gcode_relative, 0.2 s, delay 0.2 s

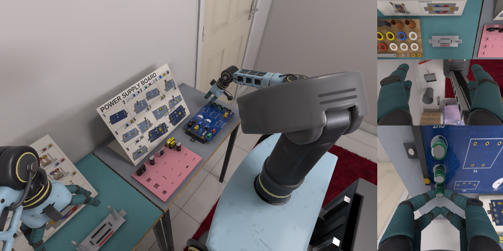R 520 -550 59, 42 0 -91, -1 100 0, 10, tips 18 -13 130, 19 13 131, -19 6 128, -19 -6 128. L 383 281 319, 0 0 -100, 0 -100 0, 112, tips 19 66 131, 19 -66 131, -19 -66 131, -19 66 131. Base. Camera 70 247 814, 41 -55 -73, -79 -61 2

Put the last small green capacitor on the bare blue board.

T1 G91 G1 X0.0 Y0.0 Z0.0 A0.0 B0.0 C0.0 S16.8
T1 M100 (thumb) 0.0 -2.2 0.0
T1 M100 (index) 0.0 2.4 0.2
T1 M100 (middle) 0.0 2.2 0.1
T1 M100 (ring) 0.0 -2.3 0.2
